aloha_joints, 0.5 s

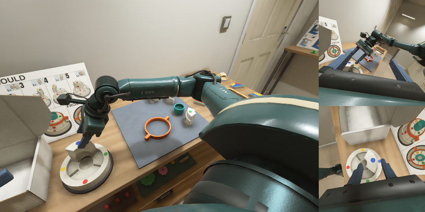R joints 68 46 -72 111 -105 62 -9, 483 -82 138, 29 50 -82, 93 -35 12, 51. L joints 17 25 -6 127 -84 67 -26, 390 61 278, 18 -98 -7, -96 -19 18, 110. Torso joints 438. Base. Camera 90 -59 516, 55 -54 -63, -70 -71 0
[0.299, 0.436, -0.109, 2.208, -1.469, 1.175, -0.447, 1.00, 1.194, 0.809, -1.258, 1.946, -1.829, 1.077, -0.163, 0.47, 0.438, 0.000, 0.000, 0.000]

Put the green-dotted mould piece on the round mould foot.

[0.299, 0.436, -0.108, 2.208, -1.469, 1.175, -0.447, 1.00, 1.198, 1.121, -1.207, 1.974, -1.495, 1.270, -0.812, 0.48, 0.438, 0.000, 0.000, 0.000]
